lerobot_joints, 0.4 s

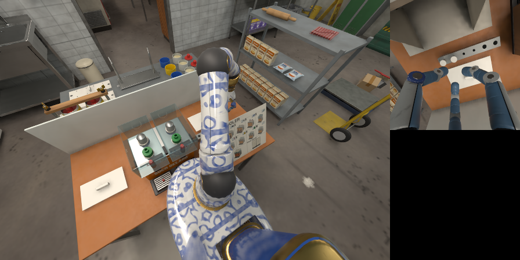R joints 21 44 -31 92 23 56 -100, 415 -333 223, -9 4 -100, 75 66 -4, 32, tips 0 -24 146, 20 12 146, -21 12 147. Torso joints 587. Base. Camera 1 116 878, 47 -27 -84, -49 -87 0
{"j1.pos": 21.0, "j2.pos": 44.0, "j3.pos": -30.7, "j4.pos": 91.8, "j5.pos": 22.5, "j6.pos": 56.2, "j7.pos": -99.9, "grip.pos": 22, "thumb_x.pos": 0.0, "thumb_y.pos": -23.8, "thumb_z.pos": 146.2, "index_x.pos": 20.2, "index_y.pos": 12.2, "index_z.pos": 146.4, "middle_x.pos": -20.9, "middle_y.pos": 12.2, "middle_z.pos": 146.6, "t1.pos": 586.7, "forward.pos": 0.0, "left.pos": 0.0, "turn_left.pos": 0.0}

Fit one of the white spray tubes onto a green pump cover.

{"j1.pos": 24.4, "j2.pos": 53.0, "j3.pos": -26.2, "j4.pos": 92.0, "j5.pos": 26.5, "j6.pos": 46.3, "j7.pos": -102.2, "grip.pos": 22, "thumb_x.pos": 0.0, "thumb_y.pos": -23.4, "thumb_z.pos": 146.0, "index_x.pos": 20.4, "index_y.pos": 12.3, "index_z.pos": 146.5, "middle_x.pos": -21.1, "middle_y.pos": 12.3, "middle_z.pos": 146.7, "t1.pos": 587.6, "forward.pos": 0.1, "left.pos": 0.3, "turn_left.pos": 0.0}
